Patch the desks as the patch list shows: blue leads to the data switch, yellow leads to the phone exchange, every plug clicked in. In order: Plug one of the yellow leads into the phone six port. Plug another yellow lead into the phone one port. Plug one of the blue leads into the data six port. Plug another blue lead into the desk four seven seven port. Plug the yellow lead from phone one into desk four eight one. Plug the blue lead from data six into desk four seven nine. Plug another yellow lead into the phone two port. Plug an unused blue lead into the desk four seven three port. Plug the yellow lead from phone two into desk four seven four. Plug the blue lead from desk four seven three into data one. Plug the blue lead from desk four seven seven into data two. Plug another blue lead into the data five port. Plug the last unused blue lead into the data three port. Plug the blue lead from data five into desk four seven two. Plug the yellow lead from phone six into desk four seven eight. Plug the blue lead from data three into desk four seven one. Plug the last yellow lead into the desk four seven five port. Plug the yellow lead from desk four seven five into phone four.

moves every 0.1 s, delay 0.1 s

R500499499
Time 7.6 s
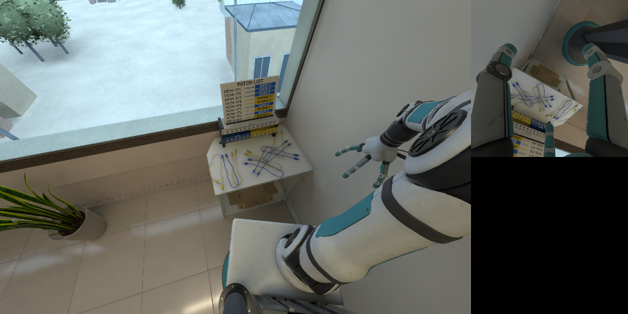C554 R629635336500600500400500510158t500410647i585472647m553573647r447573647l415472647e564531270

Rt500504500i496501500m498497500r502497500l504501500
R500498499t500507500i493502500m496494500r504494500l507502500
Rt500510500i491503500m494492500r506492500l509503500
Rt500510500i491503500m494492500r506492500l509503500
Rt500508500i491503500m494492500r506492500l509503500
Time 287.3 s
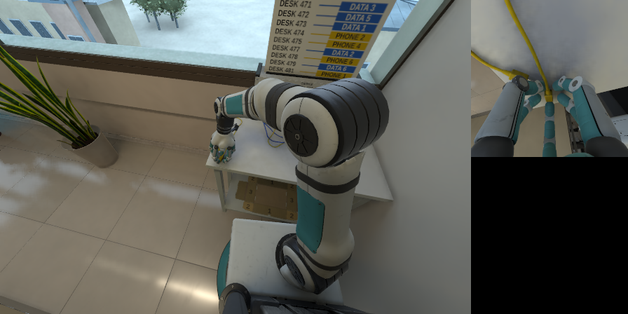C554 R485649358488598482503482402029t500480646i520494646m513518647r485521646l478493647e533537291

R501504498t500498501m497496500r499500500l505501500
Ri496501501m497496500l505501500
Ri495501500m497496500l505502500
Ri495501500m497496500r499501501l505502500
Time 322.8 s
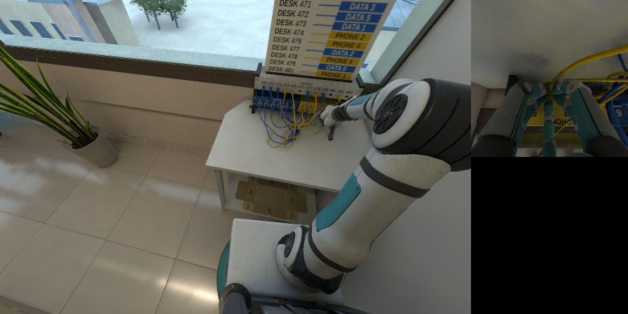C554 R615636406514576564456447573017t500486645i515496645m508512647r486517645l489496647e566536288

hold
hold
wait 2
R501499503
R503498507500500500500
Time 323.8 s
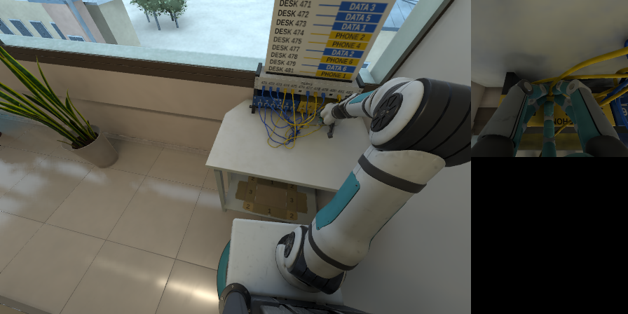C554 R616635410514576564456447572017t500487645i515496645m508512647r486517645l489496647e568538291

R501500507502500500500
R501501506504500499500
R502500505505500498500
R502499506505500499500
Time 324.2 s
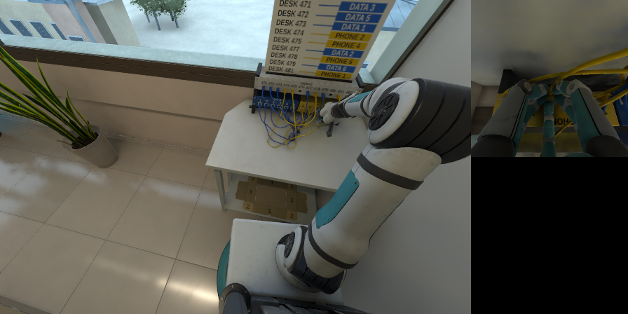C554 R617635413514573567456444571017t500486645i515496645m508512647r486516645l489496647e568538293

R502498505503500499500
hold
hold
R502494503501500500500t500513493i481506489m486482486r511487491l520508486
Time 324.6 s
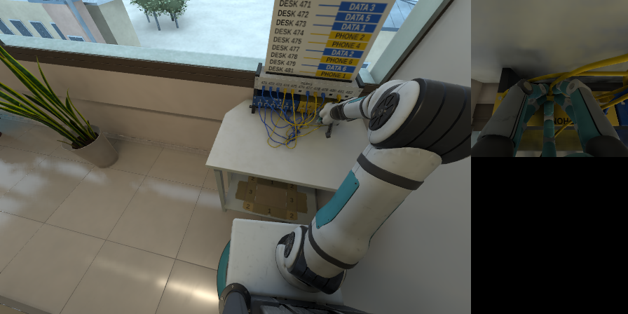C554 R617636413515570570455442568017t500486646i516495645m509511647r487516645l490496647e568538293

R501491502502500499500t500512493i483505490m488484487r510488492l518507487
R501489502503500499500t500511494i485504491m489485489r509490493l517507488
R501488502t500510494i486504492l516506489
R502488504t500510495i486504493m490486490r508491494l515506490
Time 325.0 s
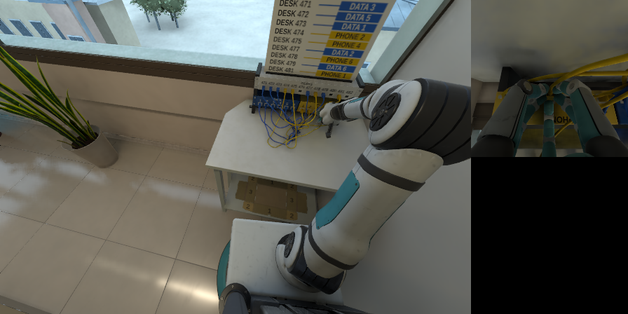C554 R617635413515570570455442568017t500485646i516495645m509511647r487516645l490495647e568538291

R502492507t500508496i488503493m490487490r503497498
R503494510i488503494m490487491r500499500l514506491
R504495512t500507497i490503495m491489492r499501501l512505492
R504496512t500504498i494502497m493493495r497505503l508504495
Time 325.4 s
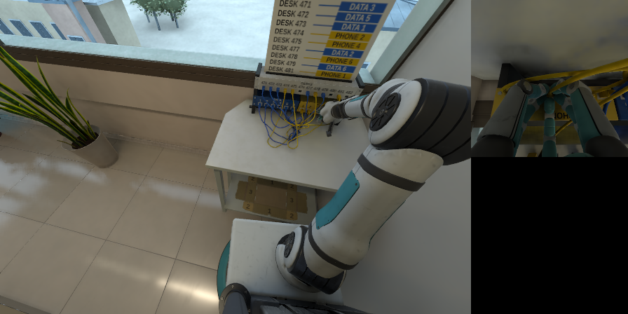C554 R617633414515569570455441567010t500486645i515496645m509511647r494509640l490495647e568538292

R503495511t500504498
R503496511i493502497r497504502
hold
hold
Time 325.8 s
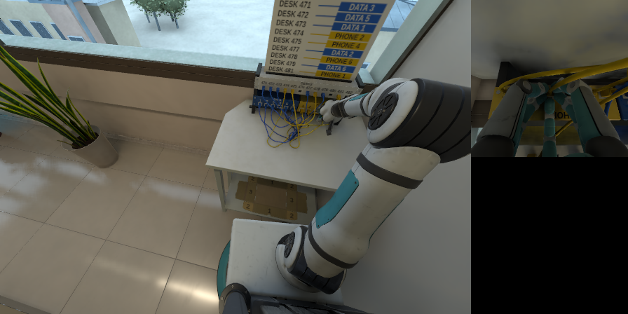C554 R617633416515569570455441567013t500484646i517494645m510510647r492511642l490494647e569539294

R502499505t500505498i493503498m493495496r498503502l506505496
R500502500t500501499i497502499m497500498r497504503l499503498
R500502499t500496500i502500501m501505499r496505504l492500499
R500500498t500494501i505499501m503506499r497504503l491499499
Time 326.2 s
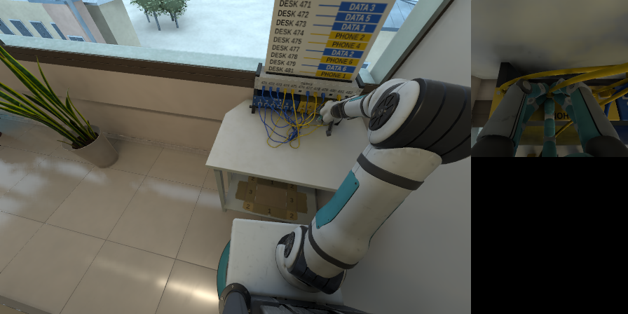C554 R617633415515569571455441567015t500484645i516495645m510512647r490514644l488495647e568538292

R499496494500500500500t500494502i505498502m503506500r497504503l491498501
R498491489t500497501i504498501m503505501r497504502l495499501
R497485482t500496500i505498500m505507500r495506501l495498500
R496481477t500493500i507498500m507509500r493509501l493498500
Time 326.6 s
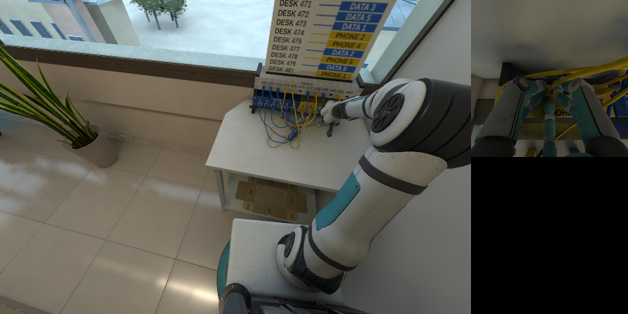C554 R616631412515569571455441567027t500478647i521493647m512518646r488518647l479494647e567537289

R495477474t500491500i509497500m509512500r491512500l491497500
R494474472t500490500i510497500m510513499r489513499l490496500
R494471470t500489500i511497500m511514499r488514498l489496500
R494469469t500489500i511497500m511514499r488514498l489496500
